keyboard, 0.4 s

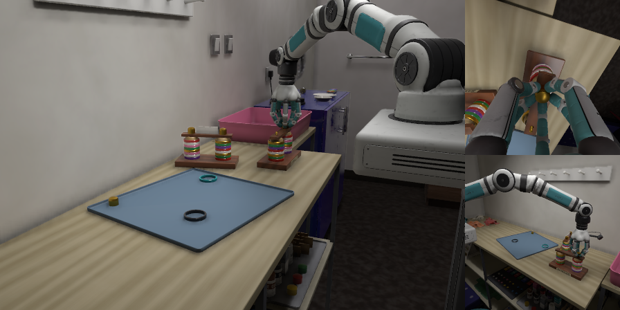R 201 308 1560, 0 100 0, 46 0 -89, 21, tips 0 -19 146, 18 -6 146, 11 15 145, -11 14 146, -18 -5 146. Base. Camera 443, 0 27 96, 100 0 0

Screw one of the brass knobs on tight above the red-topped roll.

> f1 q7 z2 thumb 0 -10 4 index 10 -3 5 middle 6 8 4 ring -5 11 6 little -13 -2 6
